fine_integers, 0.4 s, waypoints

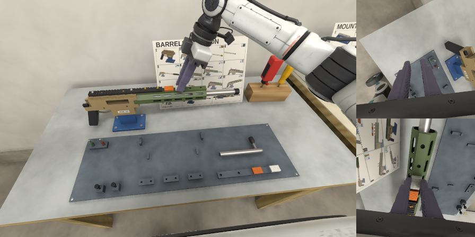R 580 -61 997, 0 35 -94, -100 0 0, 21. L 351 400 1064, 31 0 -95, 89 -34 29, 22. Base. Head -6 51. Camera 145 -8 1344, 63 -6 -78, -10 -99 0
58008,-6105,99737,-20316,20237,3586,2100,35073,39967,106402,24042,16801,3852,2210,0,0,0,-1032,8880

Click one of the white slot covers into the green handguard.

58009,-6096,99742,-20372,20297,3515,3800,35134,39958,106422,24046,16804,3845,2210,-2,-1,-1,-1032,8880
